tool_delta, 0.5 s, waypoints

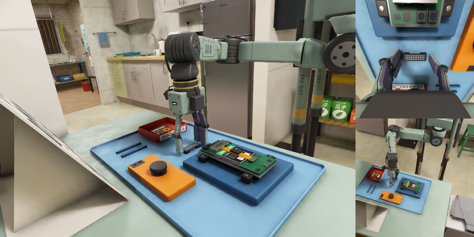R 11 263 536, 0 100 0, -76 0 -65, 68. Base. Camera 290, -3 34 94, 100 9 0

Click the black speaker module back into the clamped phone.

R500500504500500499481 B500500500
